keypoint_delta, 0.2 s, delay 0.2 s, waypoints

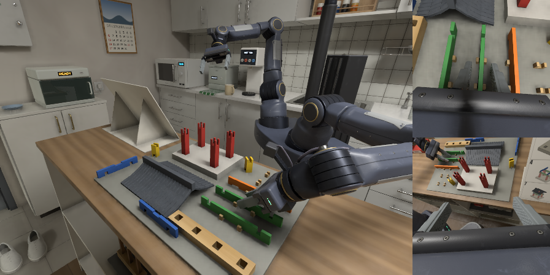R 34 67 974, -17 66 -74, -91 19 38, 110. L 107 346 421, -55 68 48, 66 0 75, 32. Base. Camera 1269, 0 38 92, 100 -1 0

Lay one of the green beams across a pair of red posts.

R500500500499500501499500501 L498504502479501475521501524 B500500500
